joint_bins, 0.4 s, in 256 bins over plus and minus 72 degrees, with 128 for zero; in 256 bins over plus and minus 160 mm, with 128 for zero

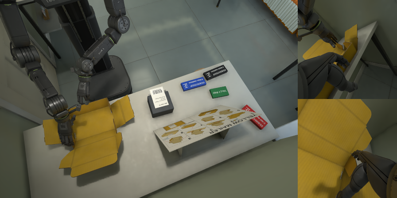R joints 33 13 -26 65 5 -70 42, 610 -209 833, -14 5 -99, 92 -37 -15, 81, tips 12 -31 89, 18 110 89, 3 111 91, -11 111 88, -26 104 71. L joints 19 4 -63 81 -12 -45 42, 440 -121 797, 18 -11 -98, -83 52 -21, 52, tips 13 -7 105, 20 -72 105, 5 -71 105, -8 -34 56, -18 -33 50. Torso joints 823. Base. Camera 946 59 1740, -35 15 -92, 39 92 0

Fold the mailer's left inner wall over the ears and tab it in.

121 132 125 140 129 123 132 255 128 128 128 128 128 128 128 128 128 128 128 128 128 128 128 131 127 129 125 130 129 127 165 128 128 128 128 128 128 128 128 128 128 128 128 128 128 128 128 128 128 128
